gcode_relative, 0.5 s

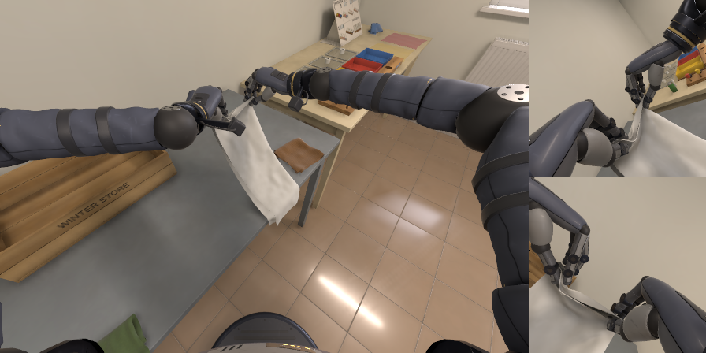R 697 44 280, 30 55 -78, 37 68 63, 1, tips 16 38 126, 23 53 126, 4 54 127, -13 47 122, -28 49 109. L 611 117 280, 55 -7 -83, -83 9 -56, 0, tips 15 -37 125, 23 -52 126, 3 -50 126, -12 -47 122, -27 -49 109. Base. Head 0 50. Camera 127 1 603, 64 0 -77, 0 -100 0

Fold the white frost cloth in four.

T1 G91 G1 X34.0 Y39.0 Z-36.8 A-0.5 B0.2 C0.2 S0.0
T2 G91 G1 X33.5 Y39.2 Z-36.6 A-0.1 B0.6 C0.0 S0.3
